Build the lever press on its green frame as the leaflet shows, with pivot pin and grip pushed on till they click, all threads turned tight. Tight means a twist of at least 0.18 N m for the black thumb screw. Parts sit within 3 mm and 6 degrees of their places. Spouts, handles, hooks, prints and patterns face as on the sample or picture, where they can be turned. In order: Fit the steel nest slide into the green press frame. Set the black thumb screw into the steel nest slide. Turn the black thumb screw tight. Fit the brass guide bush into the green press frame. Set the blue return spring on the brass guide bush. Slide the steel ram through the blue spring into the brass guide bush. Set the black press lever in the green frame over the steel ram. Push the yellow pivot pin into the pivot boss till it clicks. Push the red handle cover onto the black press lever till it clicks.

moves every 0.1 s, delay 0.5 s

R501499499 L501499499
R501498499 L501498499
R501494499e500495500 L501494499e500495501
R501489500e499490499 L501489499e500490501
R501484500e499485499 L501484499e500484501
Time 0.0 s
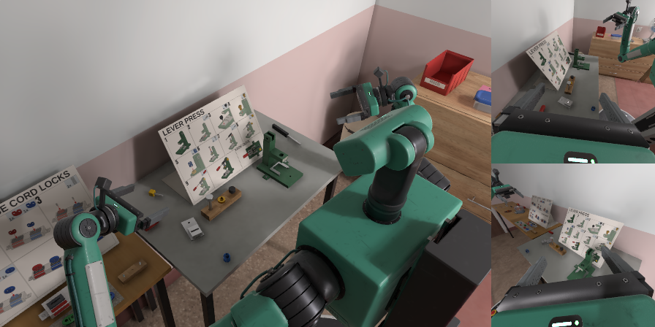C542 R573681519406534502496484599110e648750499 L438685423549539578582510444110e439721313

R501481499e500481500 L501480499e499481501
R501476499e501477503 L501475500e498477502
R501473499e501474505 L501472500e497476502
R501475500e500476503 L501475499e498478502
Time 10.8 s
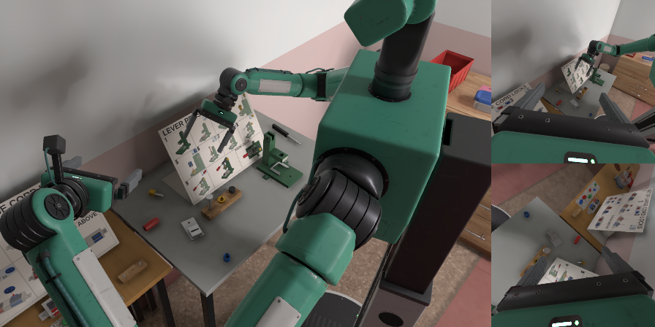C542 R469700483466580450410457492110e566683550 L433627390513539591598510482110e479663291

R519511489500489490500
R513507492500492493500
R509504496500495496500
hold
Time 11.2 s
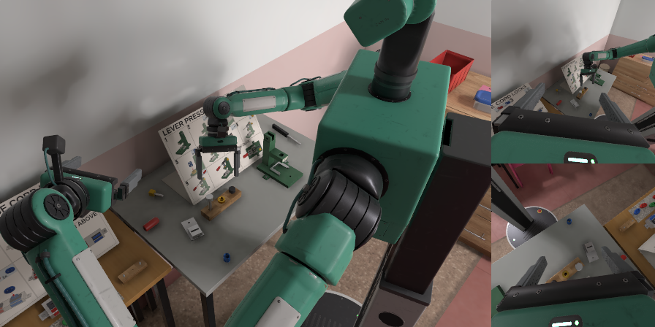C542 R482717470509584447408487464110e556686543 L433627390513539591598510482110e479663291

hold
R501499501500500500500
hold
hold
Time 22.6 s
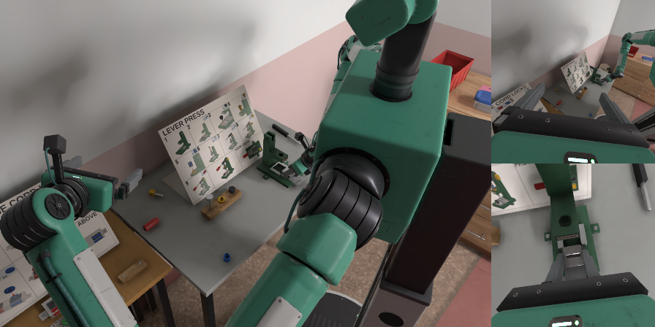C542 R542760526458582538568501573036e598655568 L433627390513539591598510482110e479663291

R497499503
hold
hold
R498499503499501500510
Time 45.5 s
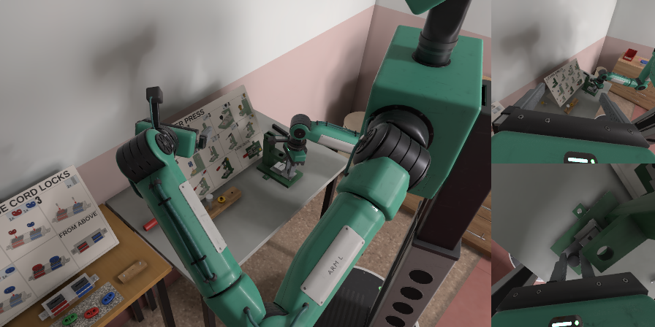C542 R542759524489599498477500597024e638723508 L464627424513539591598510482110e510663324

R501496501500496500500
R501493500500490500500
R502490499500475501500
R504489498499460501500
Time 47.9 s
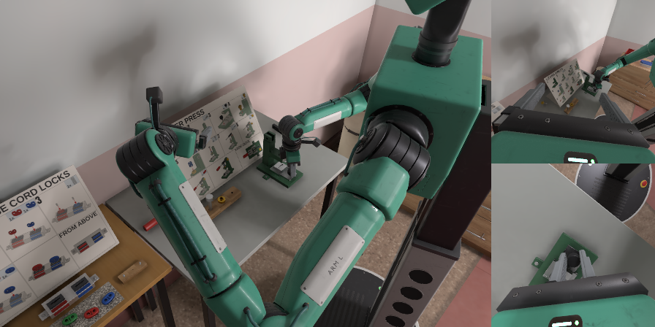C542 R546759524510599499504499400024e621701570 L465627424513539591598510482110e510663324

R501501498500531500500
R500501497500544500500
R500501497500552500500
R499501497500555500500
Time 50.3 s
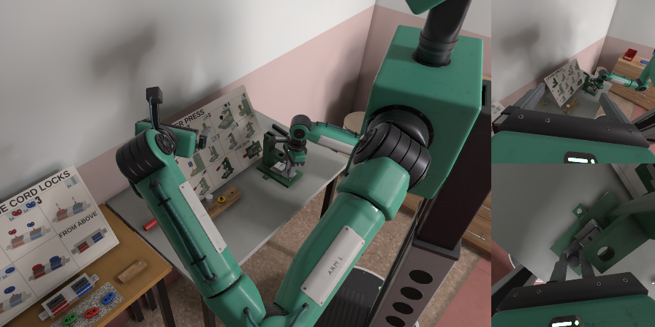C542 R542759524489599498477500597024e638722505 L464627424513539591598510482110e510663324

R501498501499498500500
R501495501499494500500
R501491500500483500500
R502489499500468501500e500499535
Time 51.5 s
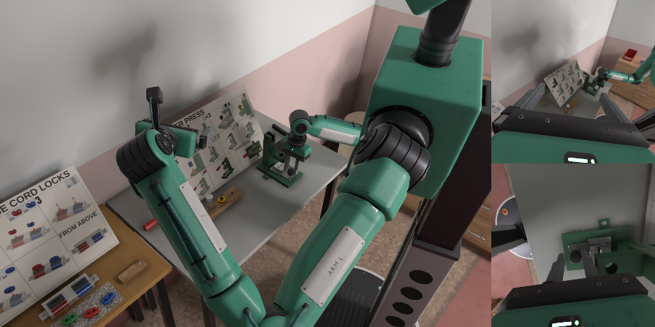C542 R544755522493599490417500556033e638721524 L464627424513539591598510482110e510663324

R503500503499441501500
R502500504499441500500
R501503505500444500500
R500507505500449500500
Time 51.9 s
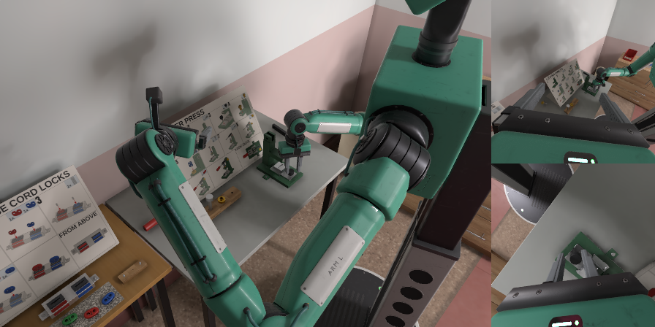C542 R546755521504599490407500464033e633713551 L464627424513539591598510482110e510663324

R500510504499461500500
R500509503499477500500
R501506501500490500482
hold
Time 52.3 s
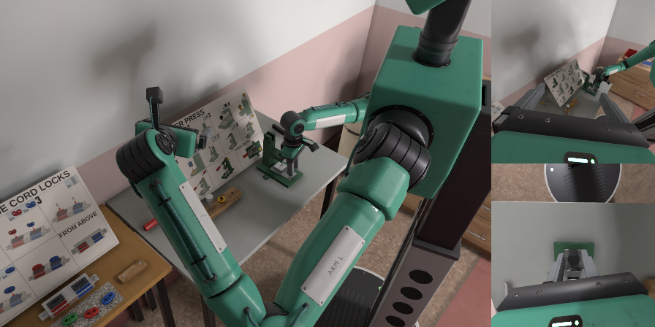C542 R546756523510599496465499406033e625705565 L464627424513539591598510482110e510663324

R501501500
R501501500500500500500
R501501500500504500500
R501501499500511500500
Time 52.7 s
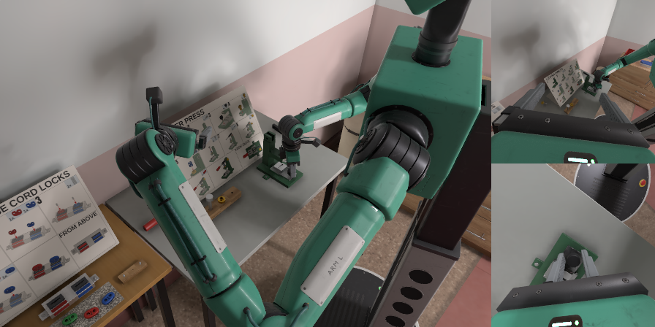C542 R546759524511599499503499400033e622702569 L464627424513539591598510482110e510663324

R501501499500523500500
R500501498500537500500
R500501497500548500500
R499501497500554500500
R499501497500555500500
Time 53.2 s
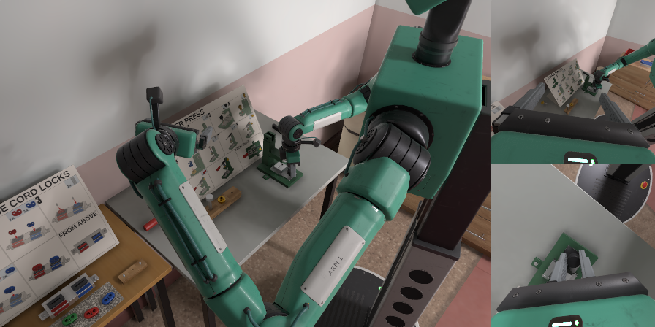C542 R546760524511599499500499400024e622702568 L464627424513539591598510482110e510663324

R499501498500555500500
R499501499500555499500e516516466
R499501499500556499500
R499501500500556499500
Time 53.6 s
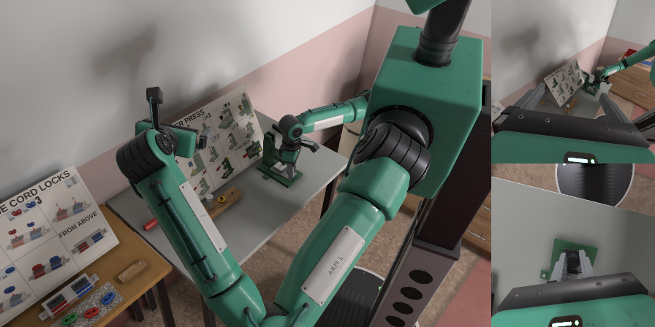C542 R546760523509599493448499415024e628708560 L464627424513539591598510482110e510663324

R499501500500555499500
R499501501500556499500e508513452
R500501501500556499500
R500501501499555499500
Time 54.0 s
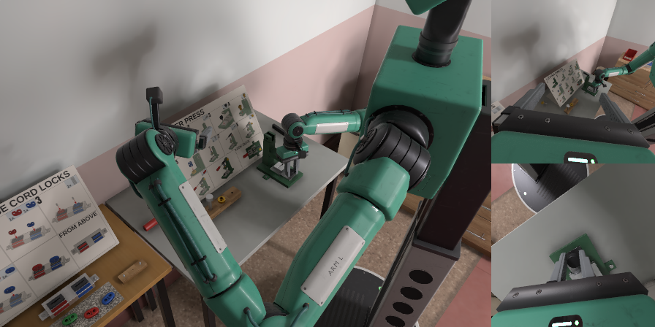C542 R545760522503599489406499467024e633713550 L464627424513539591598510482110e510663324

R501501501499553499500e499508446
R502501501499545499500
R503501500499532499500
R503501499499519499500
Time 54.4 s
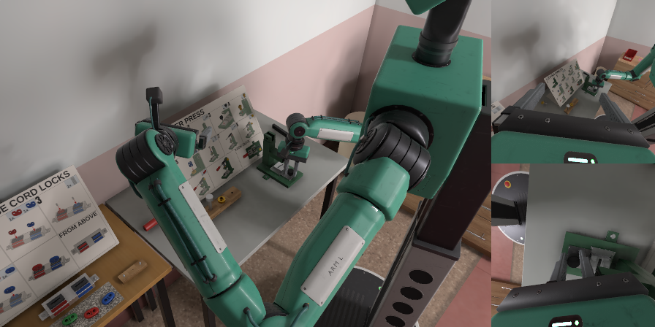C542 R543760522493599490415499553024e639720526 L464627424513539591598510482110e510663324

hold
hold
hold
R504501498499501499510
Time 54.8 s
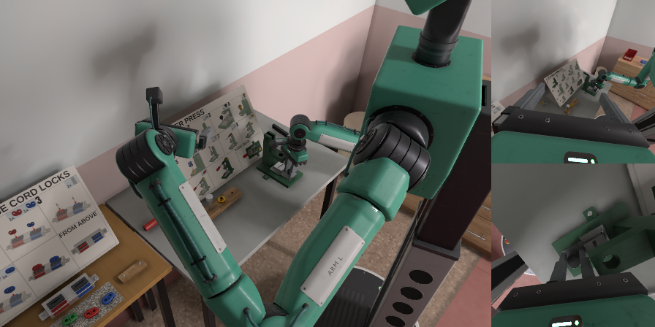C542 R542760523489599496462500592024e638723510 L464627424513539591598510482110e510663324

R504501498499501499509
hold
hold
R501499501499500500500
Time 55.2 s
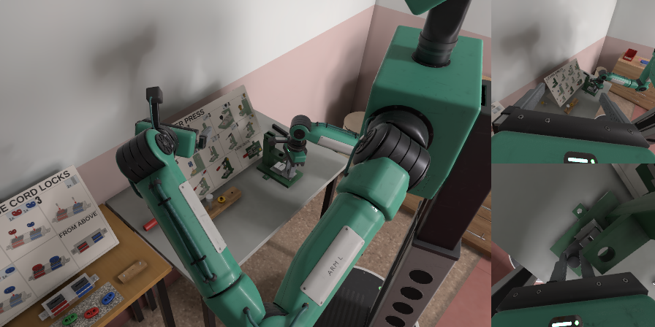C542 R542760524488599498477500597024e638723505 L464627424513539591598510482110e510663324

R501496501499496500500
R501493501500490500500e499500515
R502490500500475500500e500499530
R503489498500460500500e501497544
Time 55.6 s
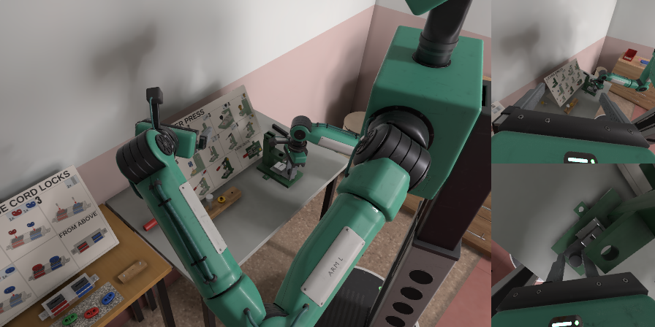C542 R543760523489599497478500597033e638723504 L465627424513539591598510482110e510663324

R504492498500449501500e500494553
R505496498499444501500e498491557
R505498499499442500500e493488557
R505499499499441500500e489485554
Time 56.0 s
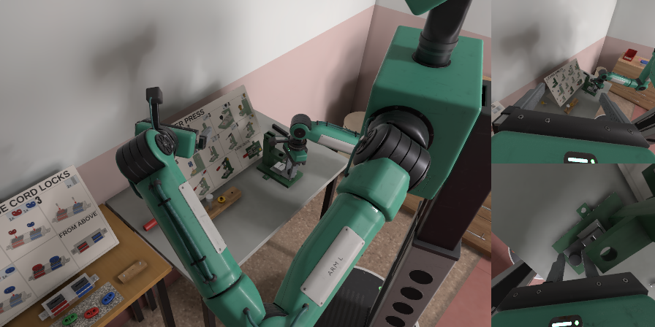C542 R543758523490599495461501592033e638723511 L464627424513539591598510482110e510663324

R505500499499441501500e487483550
R505500499499441501500
R505499501500441501500
R504499503500441500500
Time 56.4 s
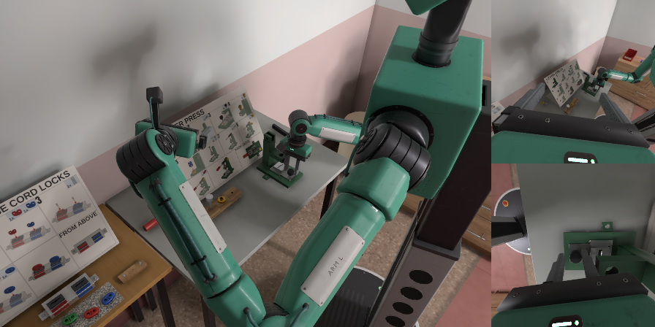C542 R544755522496599489408500538033e638719533 L464627424513539591598510482110e510663324

R502500504499441500500
R501501505499443500500
R500505505499447500500
R500509504500453500500
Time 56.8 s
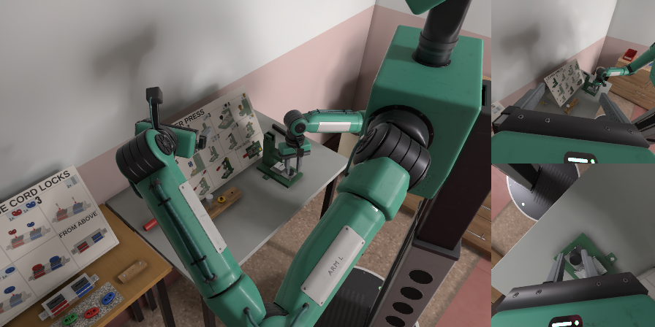C542 R546755521504599490411499454033e632712553 L464627424513539591598510482110e510663324

R500510503500469500500
R500508502500484501482
R501504501499494501500
R501502500
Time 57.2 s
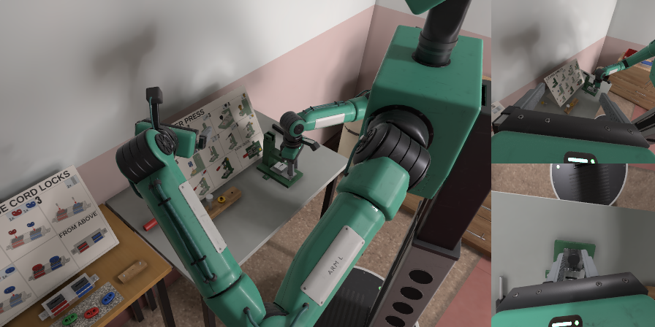C542 R546757523510599496473499404033e624704566 L464627424513539591598510482110e510663324

hold
R501502500500502500500
R501502500500507500500
R501502499500516500500
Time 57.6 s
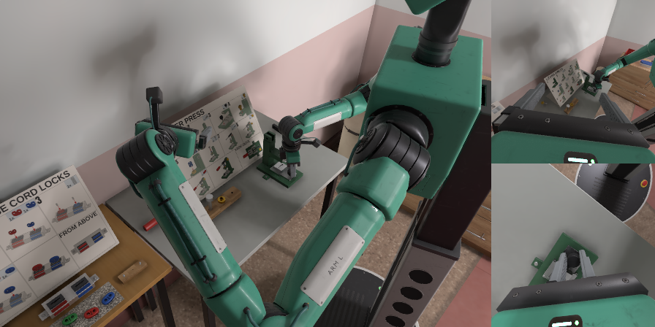C542 R546760524510599499504499400024e622702569 L464627424513539591598510482110e510663324

R501502498500531500500
R501502497500545500500
R500502497500552499500
R500502497500555499500
R499502498500556499500e517517471
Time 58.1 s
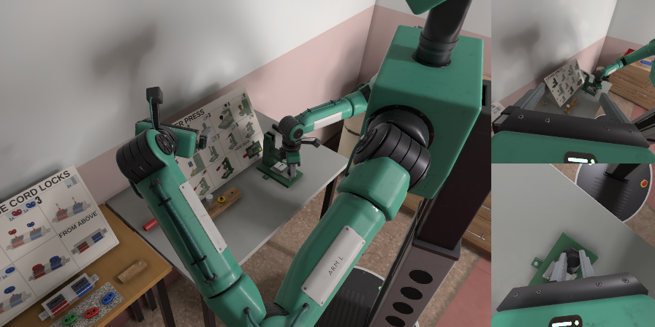C542 R546760524510599499498499400024e622703568 L464627424513539591598510482110e510663324

R499502498500556500500
R499502499500555499500
R499502499500556499500
R499502500500556499500
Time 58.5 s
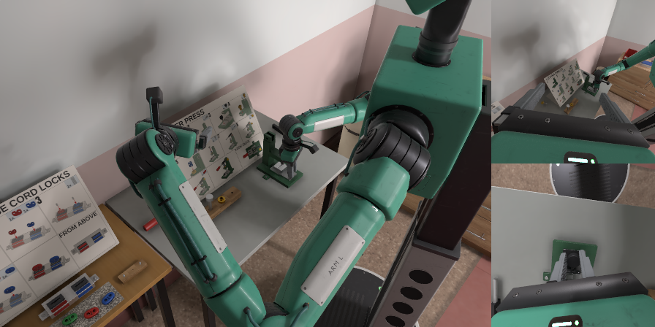C542 R546760523508599493440499420024e629709558 L464627424513539591598510482110e510663324

R499502500500556499500
R500502501499556499500e508512450
R500502501499556499500
R501502501499554499500
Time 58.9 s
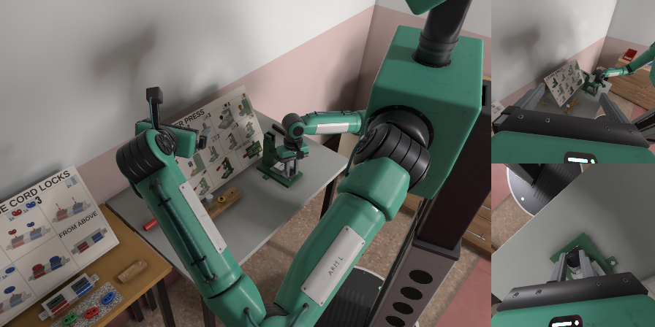C542 R544760522501599489401499486024e635716544 L464627424513539591598510482110e510663324

R501502501499551499500e499506448
R502502501499539499500
R503502500499526499500
R503502499499513499500
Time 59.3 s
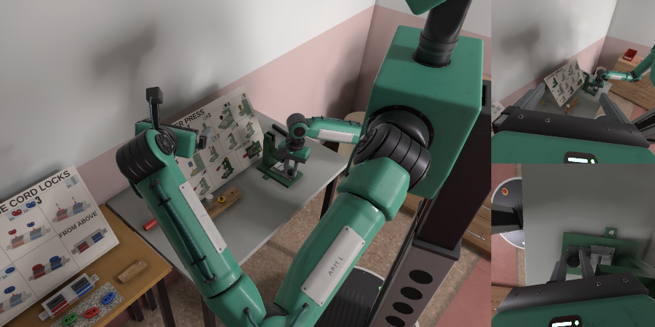C542 R543760522493599491420500560024e639721523 L464627424513539591598510482110e510663324

hold
hold
hold
R503502499499502499510
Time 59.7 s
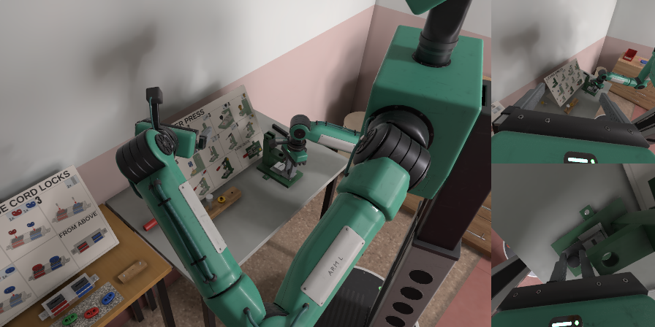C542 R542760524489599497470500595024e638723507 L464627424513539591598510482110e510663324

R503502499498502499509
R503501500499501500500
hold
hold
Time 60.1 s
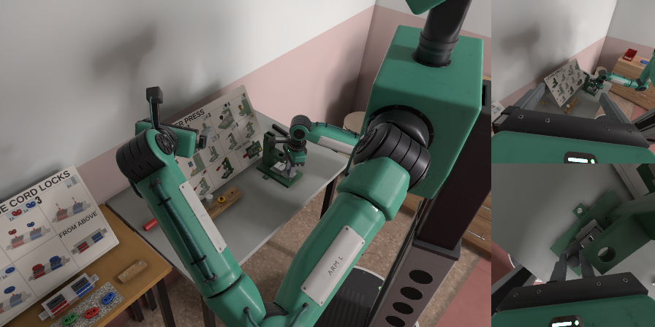C542 R542760524489599498476500597024e638723506 L464627424513539591598510482110e510663324

R501497501500496500500
R501493500500489500500
R502490499500475500500e500499531
R504489498499460501500e502497546
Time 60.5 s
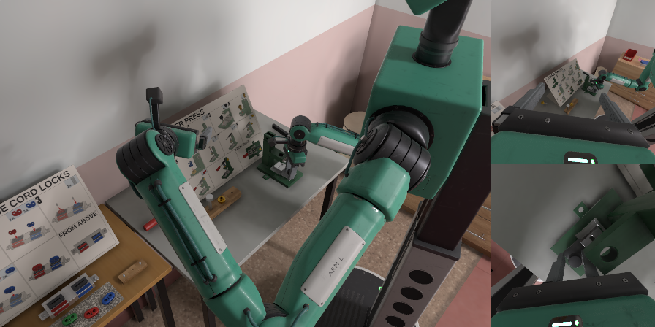C542 R543760523489599497477501597033e638723505 L464627424513539591598510482110e510663324

R505492499499448501500e500494555
R505497498499443500500e496490557
R504499498500442500500e492487557
R504499499500442501500
